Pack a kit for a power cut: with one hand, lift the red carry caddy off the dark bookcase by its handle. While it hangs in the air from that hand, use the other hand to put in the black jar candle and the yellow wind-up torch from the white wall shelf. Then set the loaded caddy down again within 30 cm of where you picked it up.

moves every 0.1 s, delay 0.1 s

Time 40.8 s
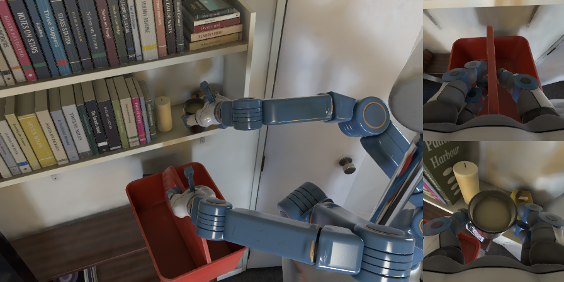C545 R493662442443550566572491569062t500455616i515542617m484538618e598647420 L484687388466559573591500542002t500512615i515485616m485491620e575644323

R506498480500482499500 Lt499478481
R503500487499482499500m503491497 Lt499478481
R502501490499482499500 Lt499478481
R501501490499481500500 Lt499478481
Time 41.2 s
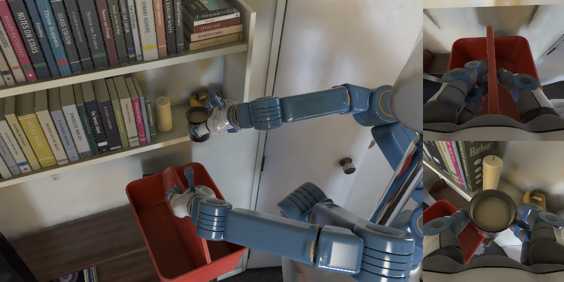C545 R495661434429551549551490585062t500455616i515542617m484537617e607643426 L484687388466559573591500542002t500512615i515485616m485491620e575644323

R501501489499481500500 Lt499478481
R501501489500482499500 Lt499478481
R501501490500482499500 Lt499478481
R501502490499481500500 Lt499478481
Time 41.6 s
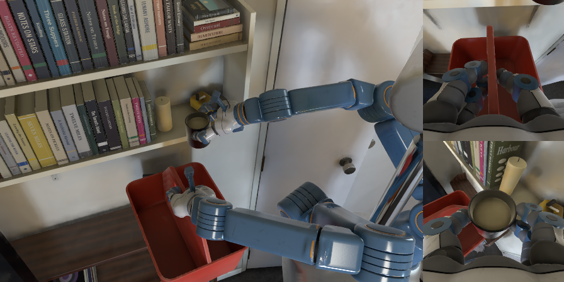C545 R496662429419553527525490596062t500455616i516542617m484537617e613646433 L484687388466559573591500542002t500512615i515485616m485491620e575644323

R501502490499481500500 Lt499478481
R501501490500482499500 Lt499478480
R501501490500482499500i499491499 Lt499478480
R501502490500481499500 Lt499478481
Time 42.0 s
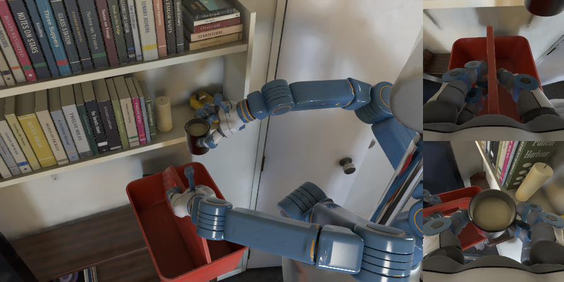C545 R496664425416554503498491600062t500455616i516542617m484537617e615652440 L484687388466559573591500542002t500512615i515485616m485491620e575644323

R501502490500481500500 Lt499478481
R501501490500482500500 Lt499478480
R501503490499482499500 Lt499478480
R500507488500482499500 Lt499478480
